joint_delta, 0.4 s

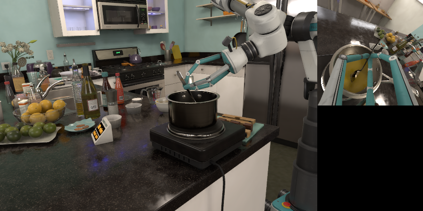R joints 115 8 -118 89 -123 92 21, 700 -81 217, 72 -50 -47, -53 -84 8, 0, tips 0 -8 198, 3 2 198, -3 2 199. Torso joints 407. Base. Camera 1134 529 371, -45 -85 -28, -87 48 -5

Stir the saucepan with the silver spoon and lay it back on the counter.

R486468442486394519566541t500523490i468482482m531482482 B500500500
